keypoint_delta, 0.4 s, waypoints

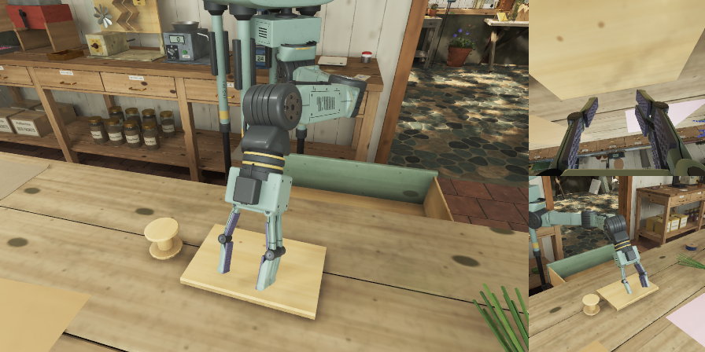R -29 357 295, -17 82 -54, 90 -10 -43, 60. Camera 414, 0 55 84, 100 0 0

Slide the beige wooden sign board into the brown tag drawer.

R495504492499497494499496496
